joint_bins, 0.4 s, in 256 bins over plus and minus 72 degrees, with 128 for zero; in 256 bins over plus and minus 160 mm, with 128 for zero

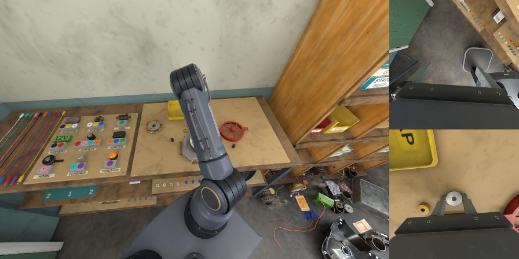R joints 4 50 -47 90 28 42 -17, 439 -460 26, 0 0 -100, -61 -80 0, 39. L joints 21 -3 -6 94 -18 80 -25, 325 441 327, 0 0 -100, 0 -100 0, 110. Torso joints 583. Base. Head -43 52. Camera 27 -50 740, 45 -42 -79, -68 -73 0

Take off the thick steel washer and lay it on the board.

128 128 128 128 128 128 128 125 128 128 128 128 128 128 128 255 128 128 128 128 128 128
